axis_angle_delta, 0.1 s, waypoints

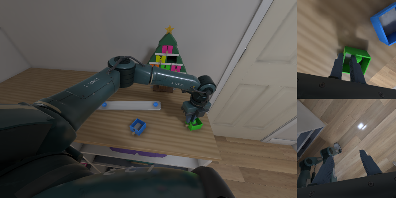R 248 -420 118, -1 0 -100, -26 -97 1, 60. L 489 -8 40, 0 0 -100, 64 -77 0, 16. Base. Head 26 43. Camera 104 36 488, 66 32 -68, 44 -90 0

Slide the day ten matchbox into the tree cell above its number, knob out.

right position: 0.0 0.0 0.0
left position: 0.0 -0.1 0.4; rotation: 0.48 0.05 -0.88 0.7
base: 0.0 0.0 0.1
head: 0.3 0.0
